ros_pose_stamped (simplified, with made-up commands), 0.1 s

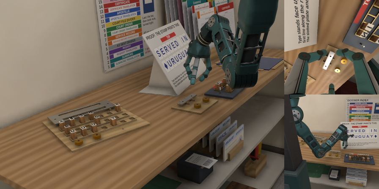R 428 -253 85, 12 9 -99, -98 15 -10, 91, tips 0 -24 153, 20 12 152, -99 57 134. Base. Camera -237 947 519, 59 -74 -34, -80 -60 -8
pose: {position: {x: 0.4280, y: -0.2525, z: 0.0851}, orientation: {x: -0.651, y: 0.756, z: -0.003, w: 0.074}}
gripper: {position: 0.0907}
thumb: {thumb_x: 0.0000, thumb_y: -0.0236, thumb_z: 0.1525}
index: {index_x: 0.0203, index_y: 0.0117, index_z: 0.1520}
middle: {middle_x: -0.0987, middle_y: 0.0570, middle_z: 0.1342}
base: {forward: 0.0000, left: 0.0000, turn_left: 0.000}

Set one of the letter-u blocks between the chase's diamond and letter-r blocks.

pose: {position: {x: 0.4666, y: -0.2039, z: 0.0840}, orientation: {x: -0.746, y: 0.660, z: -0.046, w: 0.074}}
thumb: {thumb_x: 0.0000, thumb_y: -0.0241, thumb_z: 0.1520}
index: {index_x: 0.0203, index_y: 0.0121, index_z: 0.1521}
middle: {middle_x: -0.0988, middle_y: 0.0571, middle_z: 0.1342}
base: {forward: 0.0001, left: 0.0000, turn_left: 0.000}
